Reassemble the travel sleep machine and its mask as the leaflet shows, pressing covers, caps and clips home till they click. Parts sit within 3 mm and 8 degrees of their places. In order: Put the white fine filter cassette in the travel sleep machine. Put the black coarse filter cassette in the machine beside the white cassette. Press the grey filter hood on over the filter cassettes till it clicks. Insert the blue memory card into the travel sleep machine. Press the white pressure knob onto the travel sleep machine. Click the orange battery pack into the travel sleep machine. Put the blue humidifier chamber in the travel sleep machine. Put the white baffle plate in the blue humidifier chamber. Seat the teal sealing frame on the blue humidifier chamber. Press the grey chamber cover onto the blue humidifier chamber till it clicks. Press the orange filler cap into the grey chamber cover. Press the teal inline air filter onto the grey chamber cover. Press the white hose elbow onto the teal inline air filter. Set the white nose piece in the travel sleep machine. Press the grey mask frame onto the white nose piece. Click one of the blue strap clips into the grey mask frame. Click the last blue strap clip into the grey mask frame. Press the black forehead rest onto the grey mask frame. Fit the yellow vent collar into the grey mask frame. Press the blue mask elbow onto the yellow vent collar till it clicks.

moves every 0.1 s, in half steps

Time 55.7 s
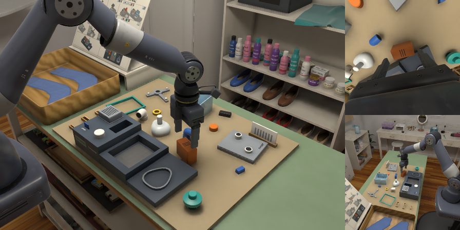C533 R506654452499600499548500412081e442544433

hold
hold
hold
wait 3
R496498499
hold
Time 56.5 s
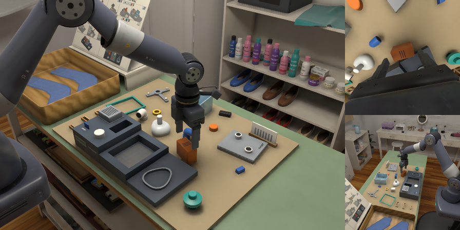C533 R506654452500600500547500412081e442544433

hold
hold
R498506499
R498514499
R498526499500498500500
R499532497
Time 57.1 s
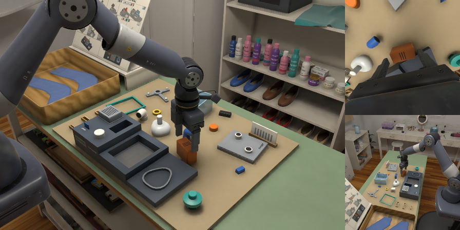C533 R506659452500600500547500412081e443546433

R499528497
R498518499
R500508500
hold
hold
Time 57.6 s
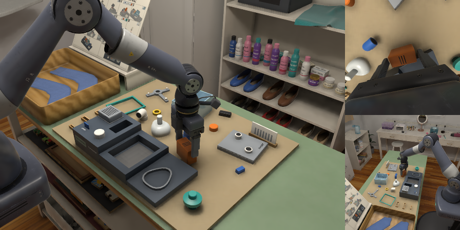C533 R506662452500600500547500412081e445548434

R498498499500500500460
R498498499500500500460
R498498499500500500460
R498498499500500500460
R498498499500500500490
R498498499500500500490
R498498499500500500490
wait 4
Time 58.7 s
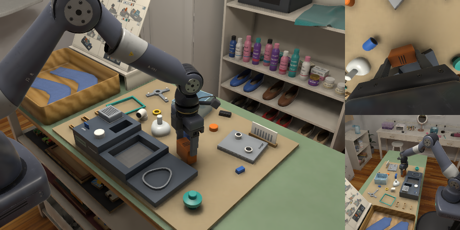C533 R506662452500600500547500412068e445548434

R498490499
R498476499500502500500
R493450502501506498500
R481426506501512498500
R455414514500530500500
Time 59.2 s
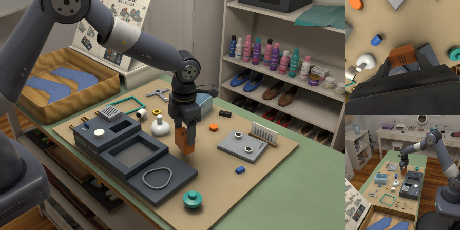C533 R504651453500600500540500409068e440542433

R430416525499548502500
R413434532500560500500
R406458534500566500500
R404478533500566500500
R404492533501568503500
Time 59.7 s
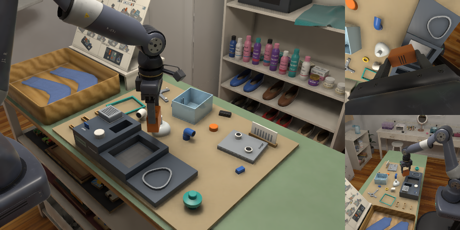C533 R480638462500600499483499401068e421528433

R406498534501568503500
R406502534500568500500
R413510532500562500500
R423518529502556501500
R447520518502538501500
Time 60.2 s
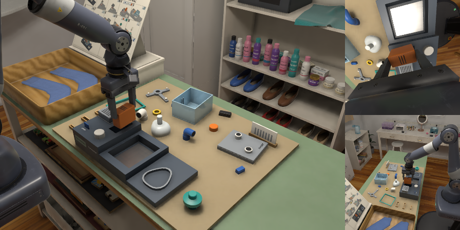C533 R457641471500600500433500426068e409524435

R472514508500520500500
R489506502499510502500
hold
hold
R501498498
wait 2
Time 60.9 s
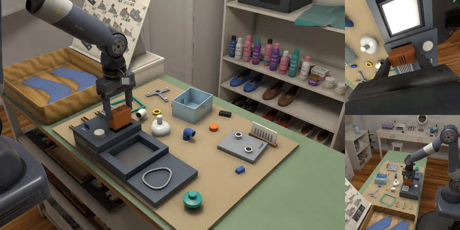C533 R455643472499600500428499431068e408524436

hold
hold
R501498498
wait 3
R501500498500498500500
R501502496
R499506496
R499508497
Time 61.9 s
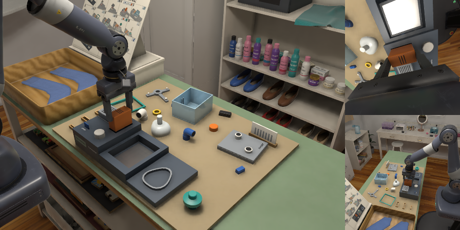C533 R455644472499600500429499430068e409524437

R500510500
R500508500
R499504497
hold
hold
hold
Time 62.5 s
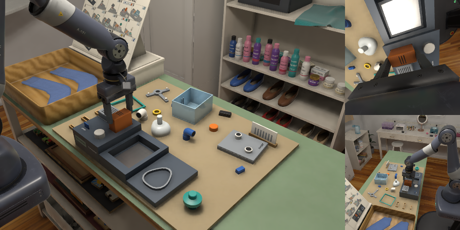C533 R455646472499600500429499430068e410525437

R500512500
R500528500
R498534499
R501534498
R501526498
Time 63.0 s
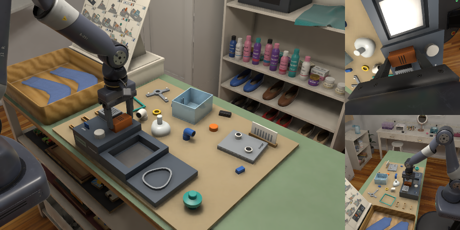C533 R455652472499600500429499430068e413527440

R501524498
R501520498
R501522498
R501522498
R501526498500500500500
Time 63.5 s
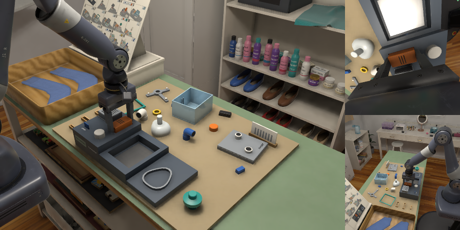C533 R455654472499600500429500430068e415528441

hold
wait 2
R501512498
R501502498500500500510
R501500498500500500509
hold
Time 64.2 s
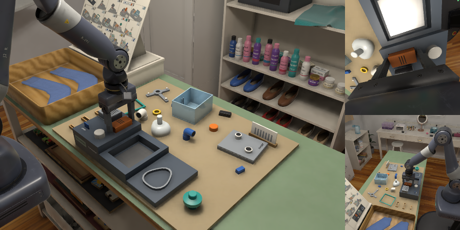C533 R455654472499600500429500430077e415528441

hold
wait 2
R500488500
R500478500
R505462504500504500500
R517452512500512500500
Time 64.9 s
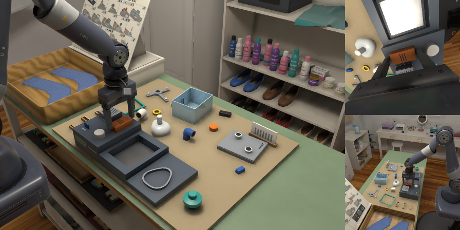C533 R456649472499600500428500431077e412526439

R541460529500528500500
R565478545500544500533
R580492557500556500500
R586498563500560500500
R590500564500562500500
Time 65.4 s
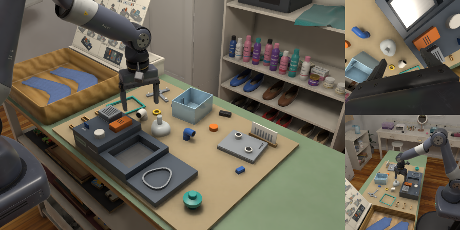C533 R473643485499600500406499466099e421532445

R592500565500564500500
R590500564501564498500
R592500567501564498500
R592500567501562498500
R592506565501562498500
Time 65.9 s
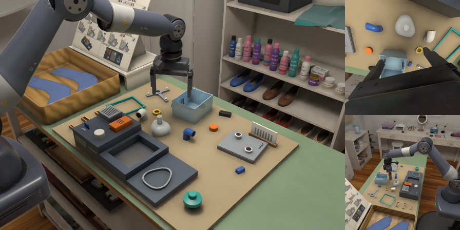C533 R499644503499600499403499526110e437551457

R583520560501556498500
R573532552501550498500
R549530536501536498500
R526522517501520498500
R512508508
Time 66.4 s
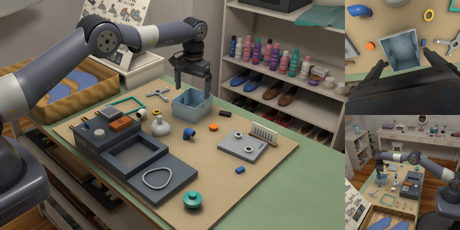C533 R515651514499600499421500561110e448578465

hold
R500498500
R498498499501500498500
hold
hold
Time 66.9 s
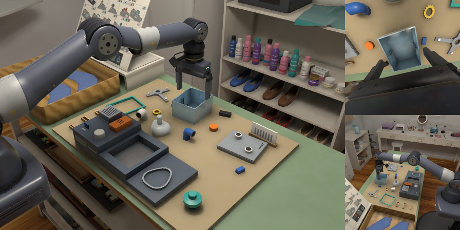C533 R515651515500600499421501562110e448579465

hold
R497504495
R497510495
R497520495
R499528497
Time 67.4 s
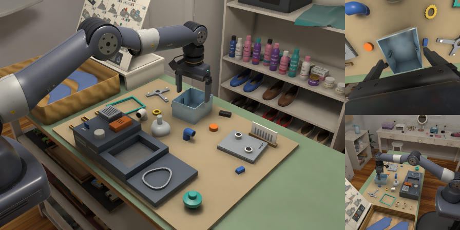C533 R515655514500600499421501562110e448578465

R499524497
R498514499
R498504499
hold
R499498497502500501495
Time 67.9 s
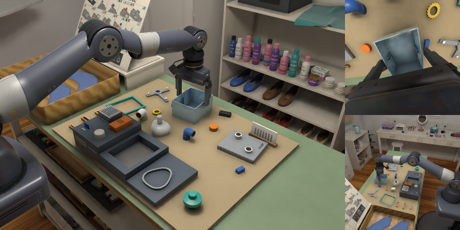C533 R515658515500600499421500562110e449580466

hold
R501498498500500500500
R500498500500500500495
hold
R499498497500500500495
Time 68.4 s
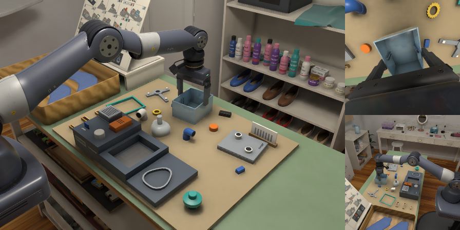C533 R515658514500600500421500562100e449580465

hold
R499498497500500500495
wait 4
R496498499
hold
hold
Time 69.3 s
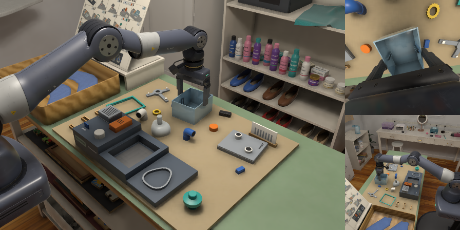C533 R515658514500600500421500562099e449580465

hold
R496488494500494500500
R492476487500486500500
R482450473501468498500
R472428459500450500500
R462410449500436500500
